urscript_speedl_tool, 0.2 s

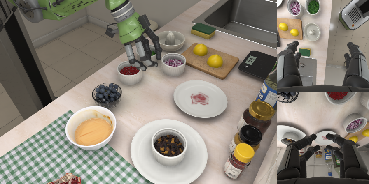R 28 389 528, 46 88 -14, 38 -5 92, 24, tips 18 -24 146, 18 16 145, -18 16 145, -18 -16 145. L 68 280 924, 1 99 -15, -79 10 60, 126, tips 18 74 147, 18 -74 147, -18 -74 147, -18 74 147. Camera 530, -2 70 71, 100 3 0

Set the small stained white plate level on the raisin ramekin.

speedl(in_tool([-0.036, 0.036, 0.065, 0.18, -0.24, -1.19]), a=5) # right
rq_move(226) # right
set_thumb([0.000, 0.005, -0.001]) # right
set_index([0.000, 0.027, 0.009]) # right
set_middle([0.000, 0.027, 0.009]) # right
set_ring([0.000, -0.027, 0.009]) # right
speedl(in_tool([0.000, 0.000, 0.000, 0.00, 0.00, 0.00]), a=5) # left
rq_move(0) # left
set_thumb([0.000, 0.000, 0.000]) # left
set_index([0.000, 0.000, 0.000]) # left
set_middle([0.000, 0.000, 0.000]) # left
set_ring([0.000, 0.000, 0.000]) # left
